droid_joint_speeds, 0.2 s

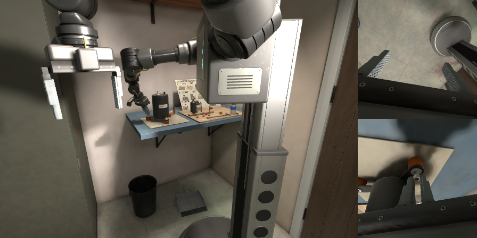R joints 86 -12 108 90 54 16 -41, 454 -517 66, -28 -35 -89, 78 -63 0, 13. L joints 135 44 -126 133 -67 22 -53, 401 300 283, 0 0 -100, -73 -69 0, 110. Torso joints 795. Base. Camera 206 650 356, 2 -96 -28, -100 -1 -3

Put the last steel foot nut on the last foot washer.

[-0.03, 0.01, 0.05, -0.03, -0.05, -0.01, 0.03, 0.92, 0.01, 0.01, 0.00, 0.00, 0.00, 0.00, 0.00, 0.00, -0.001, 0.000, 0.000, 0.00]
